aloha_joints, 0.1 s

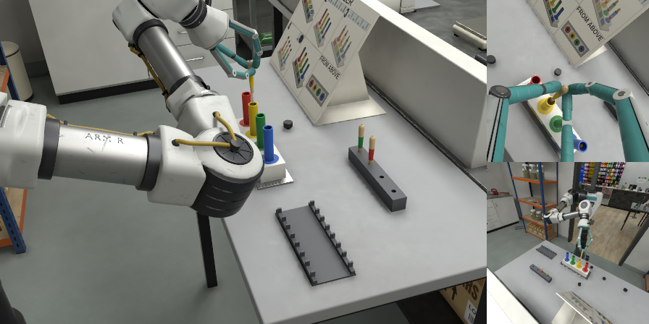R joints 63 26 -64 118 32 -97 156, 660 -14 213, 67 9 -74, 12 -99 -1, 6, tips 0 -17 200, 5 2 199, -6 2 199. Torso joints 427. Base. Camera 41 -855 679, 47 68 -56, 80 -60 -6
[1.105, 0.449, -1.124, 2.065, 0.557, -1.698, 2.722, 0.04, 0.000, -0.017, 0.200, 0.005, 0.002, 0.199, -0.006, 0.002, 0.199, 0.427, 0.000, 0.000, 0.000]

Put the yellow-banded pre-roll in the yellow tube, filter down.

[1.053, 0.458, -1.149, 2.053, 0.508, -1.653, 2.725, 0.00, 0.000, -0.010, 0.198, 0.002, -0.003, 0.197, -0.003, -0.002, 0.198, 0.427, 0.000, 0.000, 0.000]
